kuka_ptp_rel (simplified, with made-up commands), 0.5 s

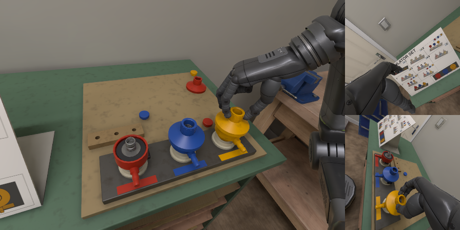R joints 76 55 -5 121 -75 113 -172, 384 -271 128, 0 0 -100, 61 79 0, 23, tips 15 26 124, 24 64 125, 6 65 125, -10 43 56, -22 42 51. L joints 36 123 31 93 122 -99 19, 329 401 333, 0 0 -100, -100 0 0, 96, tips 15 12 123, 21 -106 124, 4 -106 125, -13 -107 122, -28 -104 102. Torso joints 128. Base. Head -22 30. Camera 205 -33 343, 66 -32 -68, -36 -93 9

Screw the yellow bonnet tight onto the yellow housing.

R: PTP_REL {A1 -0.74, A2 -0.69, A3 0.89, A4 0.22, A5 -0.42, A6 0.66, A7 0.06}
R: GRIP(7.8)
L: PTP_REL {A1 -0.05, A2 -0.07, A3 -0.06, A4 0.15, A5 -0.05, A6 0.08, A7 0.06}
